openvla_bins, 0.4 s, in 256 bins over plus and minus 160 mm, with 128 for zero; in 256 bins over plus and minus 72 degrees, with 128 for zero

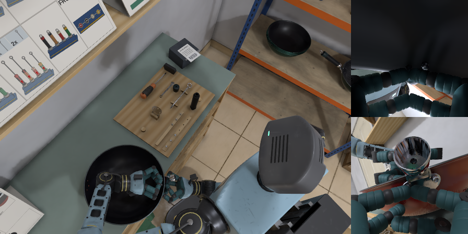R -58 280 1011, -92 -14 -38, -18 -69 70, 0, tips 19 -5 108, 19 8 109, -19 -14 99, -19 -14 121. L -46 254 986, 95 5 30, -18 -72 67, 0, tips 19 7 109, 19 -8 108, -19 -4 107, -19 4 107. Base. Camera 1090, 9 -46 -88

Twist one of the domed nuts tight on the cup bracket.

128 128 128 128 128 128 0 128 128 128 128 128 128 128 128 128 128 128 128 127 128 128 129 128 128 1 128 128 128 128 128 128 128 128 128 128 128 128 128 128 128
